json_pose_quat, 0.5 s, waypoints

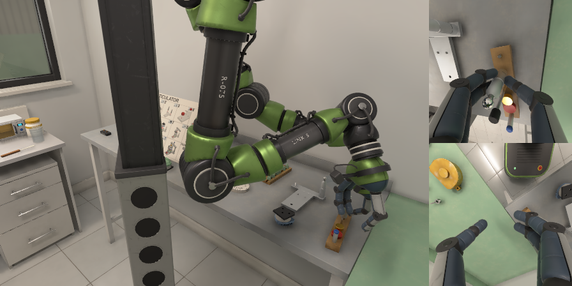R 351 -291 222, 0 0 -100, -8 100 0, 45, tips 0 -31 145, 12 30 147, -12 30 147. L 511 -96 68, -11 24 -97, 41 -87 -26, 10, tips 0 14 145, 12 -13 146, -12 -13 146. Base. Camera -89 -716 639, 22 88 -41, 97 -24 0
{"right": {"position": [0.351, -0.291, 0.222], "rotation": [0.000, 0.042, -0.999, 0.000], "gripper": 0.045, "thumb": [0.000, -0.031, 0.145], "index": [0.012, 0.030, 0.147], "middle": [-0.012, 0.030, 0.147]}, "left": {"position": [0.511, -0.096, 0.068], "rotation": [0.128, -0.968, -0.216, 0.026], "gripper": 0.010, "thumb": [0.000, 0.014, 0.145], "index": [0.012, -0.013, 0.146], "middle": [-0.012, -0.013, 0.146]}, "base": [0.000, 0.000, 0.000]}

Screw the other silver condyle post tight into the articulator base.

{"right": {"gripper": 0.044, "index": [0.012, 0.031, 0.147]}, "left": {"position": [0.511, -0.095, 0.133], "gripper": 0.000, "thumb": [0.000, 0.002, 0.140], "index": [0.012, -0.004, 0.142], "middle": [-0.012, -0.004, 0.142]}}
